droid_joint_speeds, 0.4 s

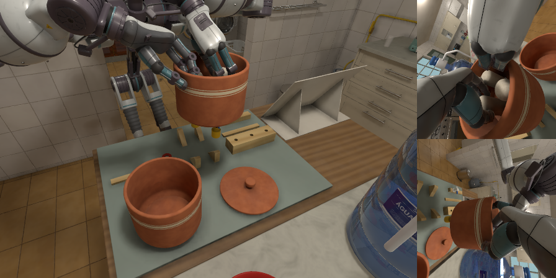R joints 116 54 -71 96 120 -56 -88, 798 -157 407, 66 30 -69, -36 93 6, 2, tips 23 49 152, 30 72 153, 6 72 157. L joints 126 20 -81 97 59 -105 56, 761 -25 378, 3 37 -93, -100 9 0, 39, tips 22 -29 153, 32 -87 154, 5 -91 155. Torso joints 463. Base. Camera 1252 -409 656, -62 45 -64, 57 82 2

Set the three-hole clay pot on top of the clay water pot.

[0.00, 0.00, 0.00, -0.01, 0.00, 0.00, -0.01, 1.00, 0.000, 0.000, 0.000, 0.000, 0.000, 0.000, 0.000, 0.000, 0.000, 0.00, 0.00, 0.00, -0.01, 0.00, 0.00, 0.00, 0.80, 0.000, 0.000, 0.000, 0.000, 0.000, 0.000, 0.000, 0.000, 0.000, 0.000, 0.009, 0.006, -0.029]
